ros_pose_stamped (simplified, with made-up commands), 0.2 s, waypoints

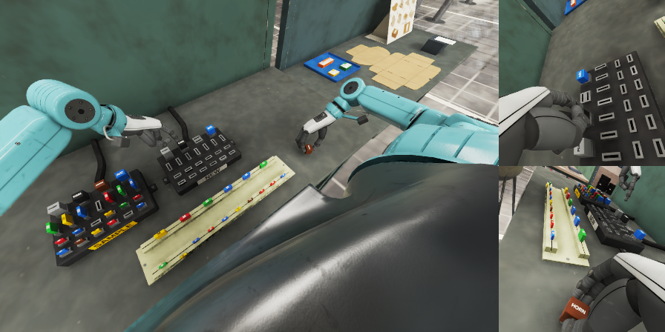R 294 -468 31, -20 16 -97, 53 85 3, 24, tips 15 27 124, 24 67 125, 6 65 125. L 514 -14 140, -7 12 -99, -51 85 14, 0, tips 33 -78 95, 29 -110 122, 6 -40 64. Base. Camera 110 -43 529, 43 -33 -84, -61 -80 0
right_pose: {position: {x: 0.2936, y: -0.4677, z: 0.0309}, orientation: {x: -0.273, y: -0.953, z: -0.049, w: 0.121}}
right_gripper: {position: 0.0238}
right_thumb: {thumb_x: 0.0152, thumb_y: 0.0271, thumb_z: 0.1242}
right_index: {index_x: 0.0237, index_y: 0.0666, index_z: 0.1251}
right_middle: {middle_x: 0.0063, middle_y: 0.0652, middle_z: 0.1250}
left_pose: {position: {x: 0.5136, y: -0.0138, z: 0.1398}, orientation: {x: 0.265, y: -0.961, z: -0.070, w: 0.019}}
left_gripper: {position: 0.0000}
left_thumb: {thumb_x: 0.0326, thumb_y: -0.0782, thumb_z: 0.0947}
left_index: {index_x: 0.0290, index_y: -0.1101, index_z: 0.1217}
left_middle: {middle_x: 0.0056, middle_y: -0.0399, middle_z: 0.0637}
base: {forward: 0.0000, left: 0.0000, turn_left: 0.000}

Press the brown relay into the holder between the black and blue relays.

right_pose: {position: {x: 0.2941, y: -0.4679, z: 0.0305}, orientation: {x: -0.273, y: -0.953, z: -0.049, w: 0.122}}
right_gripper: {position: 0.0186}
right_thumb: {thumb_x: 0.0151, thumb_y: 0.0289, thumb_z: 0.1242}
right_index: {index_x: 0.0237, index_y: 0.0633, index_z: 0.1251}
right_middle: {middle_x: 0.0063, middle_y: 0.0638, middle_z: 0.1250}
left_pose: {position: {x: 0.5161, y: -0.0194, z: 0.1383}, orientation: {x: 0.265, y: -0.962, z: -0.068, w: 0.017}}
left_thumb: {thumb_x: 0.0325, thumb_y: -0.0784, thumb_z: 0.0947}
left_index: {index_x: 0.0291, index_y: -0.1092, index_z: 0.1216}
left_middle: {middle_x: 0.0055, middle_y: -0.0403, middle_z: 0.0640}
base: {forward: 0.0000, left: 0.0001, turn_left: 0.000}
